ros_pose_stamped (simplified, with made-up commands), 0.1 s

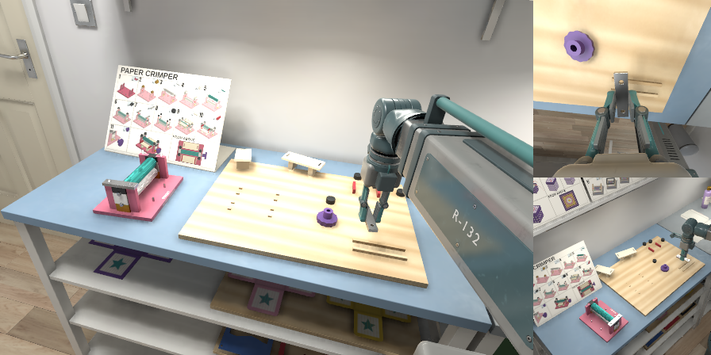R 160 -500 101, -1 0 -100, -98 -17 1, 19. Base. Camera 279 109 529, 17 -84 -52, -97 -23 5
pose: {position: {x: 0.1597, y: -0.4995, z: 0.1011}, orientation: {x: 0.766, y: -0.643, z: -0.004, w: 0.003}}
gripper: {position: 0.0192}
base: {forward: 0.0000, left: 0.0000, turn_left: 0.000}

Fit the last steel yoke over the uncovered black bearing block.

pose: {position: {x: 0.2287, y: -0.5136, z: 0.1084}, orientation: {x: 0.816, y: -0.577, z: 0.001, w: -0.001}}
gripper: {position: 0.0000}
base: {forward: -0.0003, left: 0.0001, turn_left: 0.000}
